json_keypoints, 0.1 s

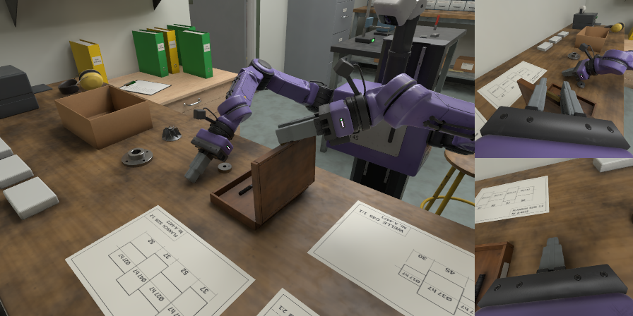R 761 -224 19, 82 2 -57, 3 -100 1, 0. L 689 -2 186, 50 -79 -35, -87 -45 -21, 30. Camera 1142 289 461, -62 -58 -53, -67 74 -2
{"right": {"points": [662.0, -226.0, 87.3, 760.4, -213.6, 19.1, 761.0, -233.6, 19.2]}, "left": {"points": [629.3, 92.8, 228.7, 667.2, -13.6, 181.1, 710.6, 8.8, 191.8]}}

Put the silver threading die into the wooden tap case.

{"right": {"points": [635.0, -219.4, 101.1, 732.6, -186.1, 32.8, 734.8, -246.1, 33.1]}, "left": {"points": [629.7, 92.3, 227.7, 668.0, -13.6, 180.0, 709.4, 7.5, 190.0]}}
